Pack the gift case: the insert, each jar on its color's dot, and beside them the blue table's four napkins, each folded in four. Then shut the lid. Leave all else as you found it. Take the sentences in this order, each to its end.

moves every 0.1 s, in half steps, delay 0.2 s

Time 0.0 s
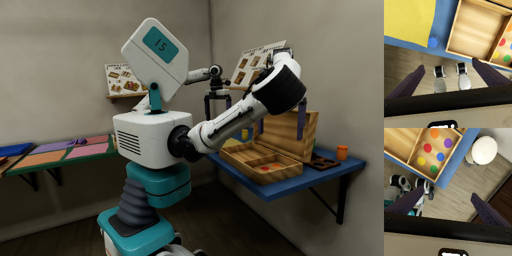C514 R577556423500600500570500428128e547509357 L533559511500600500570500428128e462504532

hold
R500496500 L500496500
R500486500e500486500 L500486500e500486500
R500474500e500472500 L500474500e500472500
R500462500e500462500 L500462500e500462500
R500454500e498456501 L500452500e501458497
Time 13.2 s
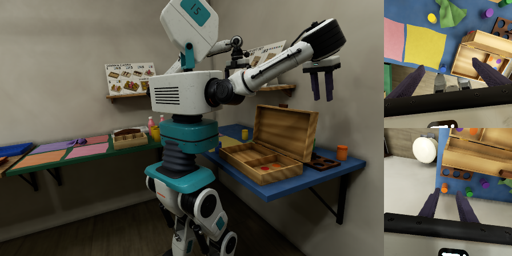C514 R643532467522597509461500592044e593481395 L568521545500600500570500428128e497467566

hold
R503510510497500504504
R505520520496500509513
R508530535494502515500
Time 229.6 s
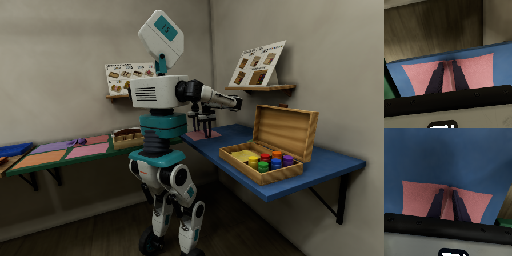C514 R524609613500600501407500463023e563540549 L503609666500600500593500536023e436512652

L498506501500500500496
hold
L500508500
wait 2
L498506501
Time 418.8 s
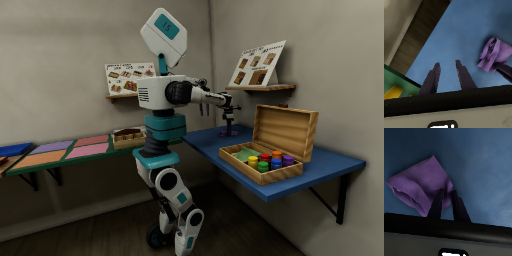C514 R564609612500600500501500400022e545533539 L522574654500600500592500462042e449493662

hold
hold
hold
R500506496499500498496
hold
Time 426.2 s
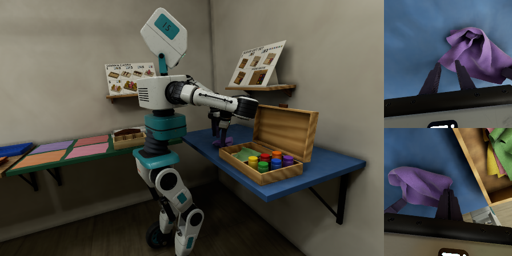C514 R541601538490597523466518408002e554532448 L536599580500600500539500408039e492503633

hold
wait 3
L499500503
hold
hold
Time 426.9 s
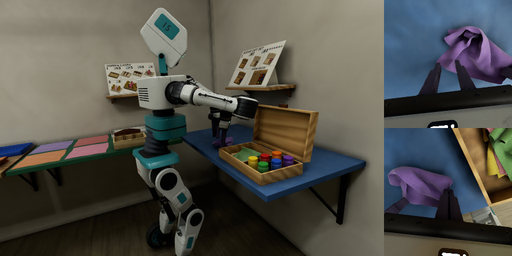C514 R541601538490597523466518408002e554532448 L536600579500600500538500408039e492503632

hold
L500504500500502500500
L499508498500504500500
L497514499500508500500
L498518501500510500500
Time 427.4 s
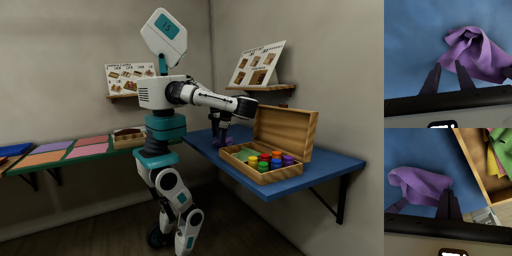C514 R541601538490597523466518408002e554532448 L536600579500600500538500407039e492503632

L498520501499510498500
L498518501499510498500
L498516501500508500500
L498512501500506500500
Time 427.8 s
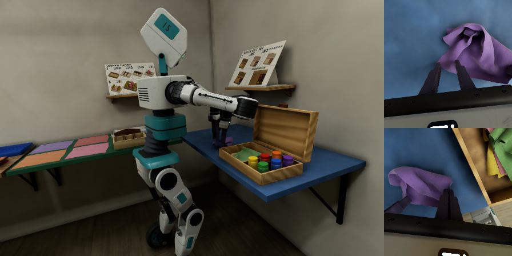C514 R541601538490597523466518408002e554532448 L535604579500600500532500405039e492505632

L500506500500504500500
hold
hold
hold
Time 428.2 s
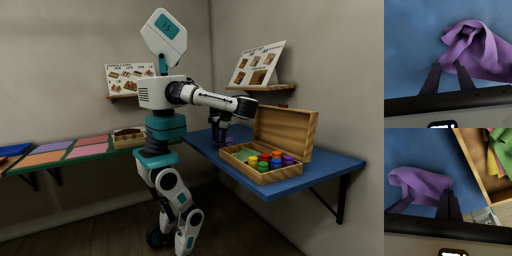C514 R541601538490597523466518408002e554532448 L535606580500600500527500404039e492507633

L500502500
L500504500
hold
L500502500
L500502500
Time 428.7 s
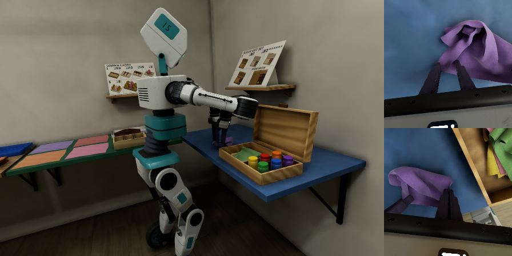C514 R541601538490597523466518408002e554532448 L535607579500600500527500404039e492507632

L500504500
hold
L500502500
L500502500
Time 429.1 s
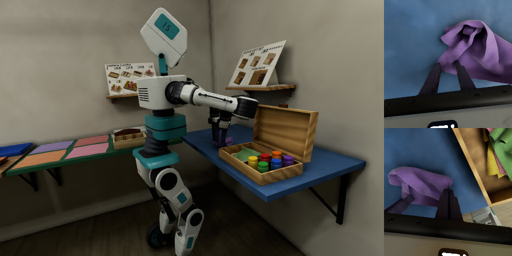C514 R541601538490597523466518408002e554532448 L535607580500600500527500404039e492508632

L500504500
L500504500
hold
L500502500
L500504500500500500494
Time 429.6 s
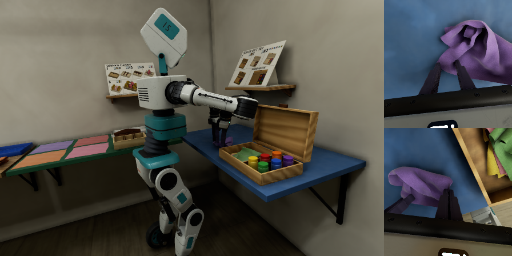C514 R541601538490597523466518408002e554532448 L535608580500600500527500404039e492508632

hold
L500502500500500500494
L500504500
hold
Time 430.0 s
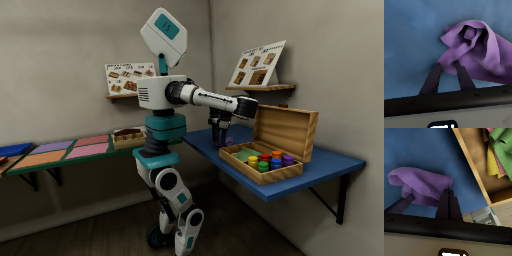C514 R541601538490597523466518408002e554532448 L535608580500600500527500404039e492508632

hold
L500504500500500500496
hold
hold
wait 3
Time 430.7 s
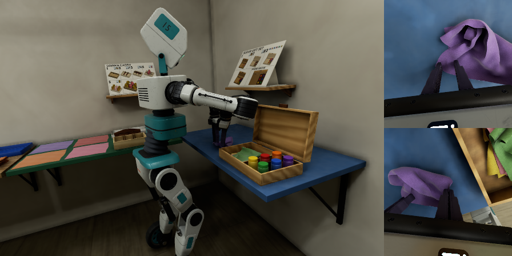C514 R541601538490597523466518408002e554532448 L535609579500600500527499404032e492508632

L498504501501500502496
hold
L498504501501500502496
hold
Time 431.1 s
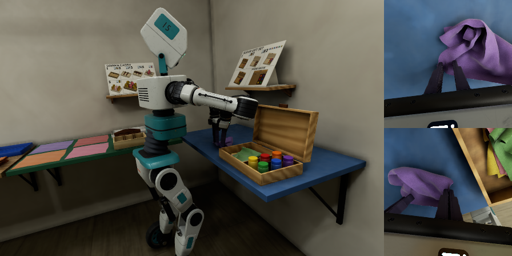C514 R541601538490597523466518408002e554532448 L535609579500600499527499404025e492509632

L499506503500500500496
hold
L497504504503500501495
hold
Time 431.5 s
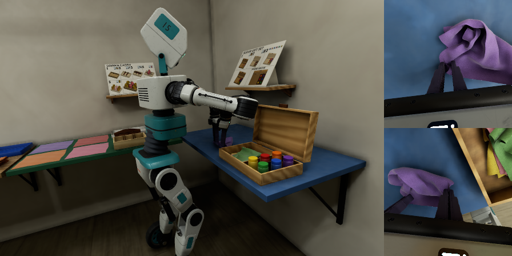C514 R541601538490597523466518408002e554532448 L535609579500600499527499404017e492509632

L498506501501500502494
L498506501501500502494
hold
hold
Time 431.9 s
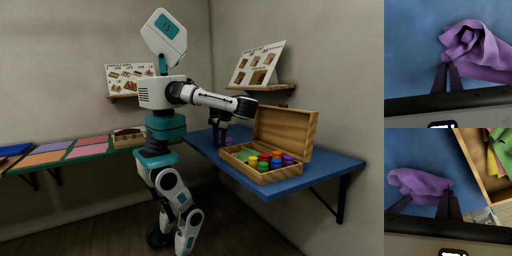C514 R541601538490597523466518408002e554532448 L535609579500600500527500404008e493508632

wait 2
L499504503
hold
L499506503
R500500500 L499506503500500500495
hold
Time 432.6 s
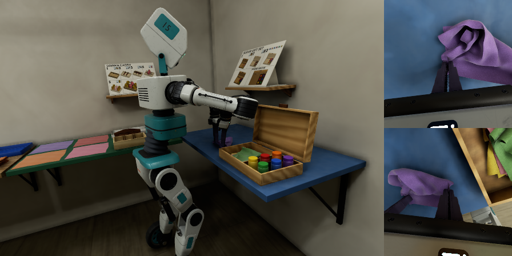C514 R541601538490597523466518408002e554532448 L535609579500600500527500404004e493508632

hold
hold
hold
L497508504
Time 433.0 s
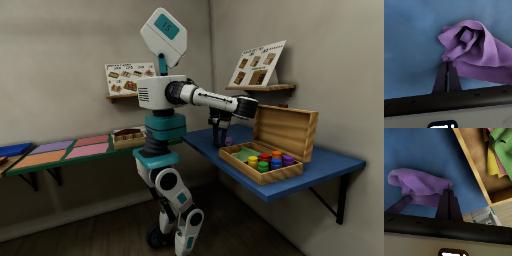C514 R541601539490597523466518408002e554532448 L535609579500600500527499404004e493508632

hold
L497506504
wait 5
R501494502 L498502505501496502500
R505488504497498499500 L498498508501492502500
R508480509495498498500 L499492510501488502500
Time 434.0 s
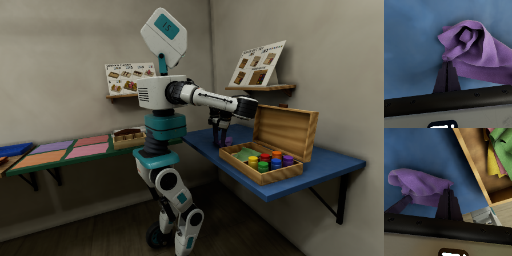C514 R541601539490597523466518408002e554532448 L535609579501600499527499404002e493508632

R510474513492498498500 L500484512503486501500
R512466516490498494500 L501478513502482499500
R515462519490496494500 L501474513500478500500
R518462520490496494500 L501474513501478502500
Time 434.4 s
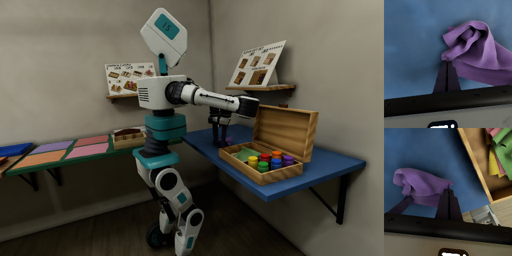C514 R542596541491598519467515407002e556532453 L535606581500600500536500407002e492507633

R519462521492498493500 L501474513501478502500
R521464525495498491500 L501472513500476500500
R525464527497498490500 L501472513500476500500
R525466527499498489500 L500472512500478500500
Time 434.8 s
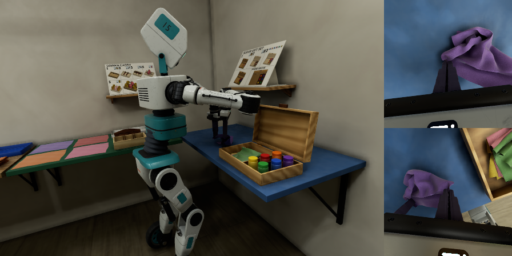C514 R546588546496599512470510405002e561530463 L535600584500600500551500414002e490504635

R526468526499498489500 L502472512501478502500
R526468526499500489500 L504470516501478502500
R527466528499500489500 L506466519500478500500
R527466528499498489500 L511462524502482495500
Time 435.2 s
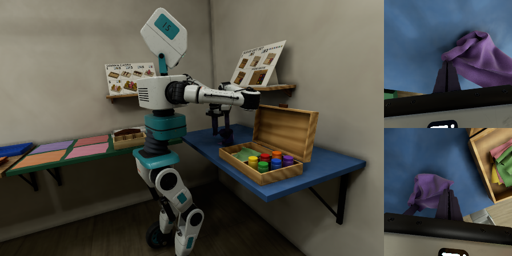C514 R552580551503599510472511405002e564527471 L536594586499600500565501424002e488500637

R526468529500498491500 L516458528503486489500
R525468527500500491500 L519454530503486489500
R526468526500500488500 L521454534503486489500e478466510
R526468526499498489500 L523452537503488489500
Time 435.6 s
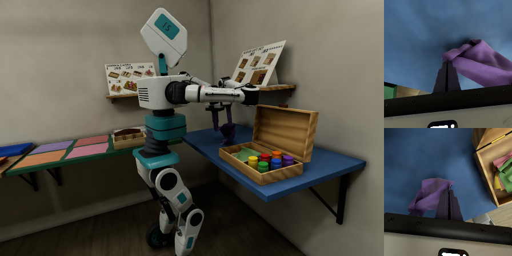C514 R558573558510599510474512404002e566523479 L538585592504600502575498433002e484495640

R526466526499498489500 L523450537503488489500
R527466528499500489500e502466529 L523450537503486489500e490488506
R529468527499500489500e500456525 L524450539505484488500e479474507
R531470526500500488500e499462523 L524452539505486488500
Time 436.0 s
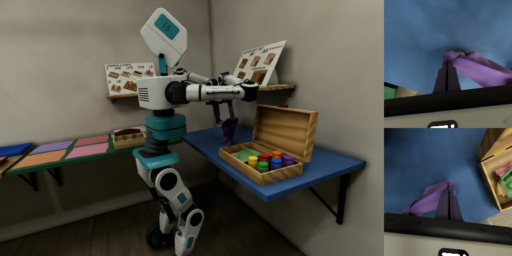C514 R563566564518598509476513404002e567519486 L543574600513599504580492441002e479489642

R531470526502500487500 L525454541503486489500
R532470528504500486500 L528456542505488488500
R534472527504500486500 L532458544507492487500
R534472524504502486500 L535460547508496486500
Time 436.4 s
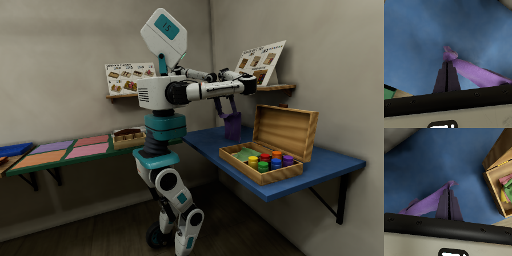C514 R569559571526596511478517404002e567511491 L549563607521597507585486449002e475484644

R537472525504502486500 L538462547508498486500
R537472525502502487500 L538464547508498486500
R536474523502502487500 L538464547508498486500
R531476519503502489500 L533468546509498488500
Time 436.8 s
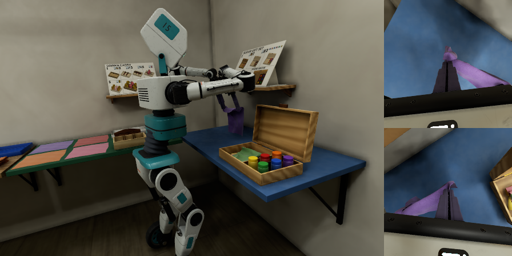C514 R576553578534593515480522405002e566508496 L557554616531594511584478449002e472482645

R527480515501502490500 L527474540508496489500
R523486508500502491500 L521482534507496492500
R517492502 L516486528506496494500
R511498496498504497500
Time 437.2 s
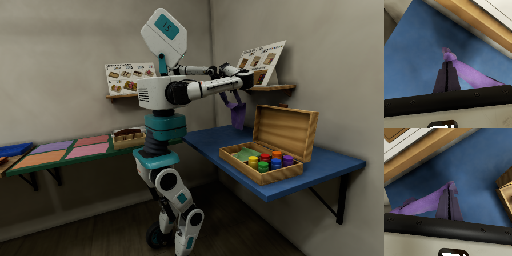C514 R581547584540590518482527405002e566505499 L564548622540591514581473449002e470481646

hold
hold
L498502513
hold
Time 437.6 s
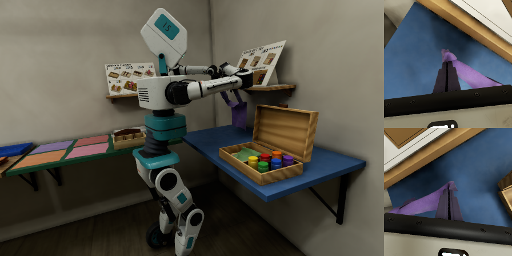C514 R582546585542589518482528406002e565504501 L566547624542590515581471448002e470481646

hold
hold
hold
hold
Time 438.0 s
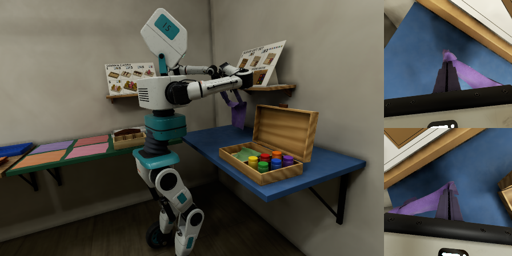C514 R582546585542589518482528406002e565504501 L566547624542590515581471448002e470481646

hold
hold
hold
hold
